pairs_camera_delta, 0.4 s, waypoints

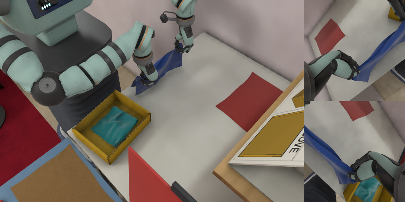R -27 -79 873, -36 24 90, 65 76 5, 0, tips 13 28 104, 19 39 105, 3 38 105. L 100 -209 942, -35 24 90, -64 -76 -5, 0, tips 13 -36 103, 18 -48 104, 3 -49 104. Base. Camera 780, -1 -58 -81

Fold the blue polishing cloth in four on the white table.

R: position x=+0 y=+10 z=+13 rotation rx=+0.4 ry=-0.3 rz=+0.4 thumb thumb_x=+2 thumb_y=+14 thumb_z=-5 index index_x=-2 index_y=-9 index_z=-4 middle middle_x=+1 middle_y=-5 middle_z=-3 | L: position x=+1 y=+9 z=+13 rotation rx=+0.6 ry=-0.6 rz=+0.3 grip=-1 thumb thumb_x=+1 thumb_y=-8 thumb_z=-3 index index_x=+0 index_y=+6 index_z=-2 middle middle_x=+0 middle_y=+2 middle_z=-1 | base forward=+0 left=+0 turn_left=+0.0
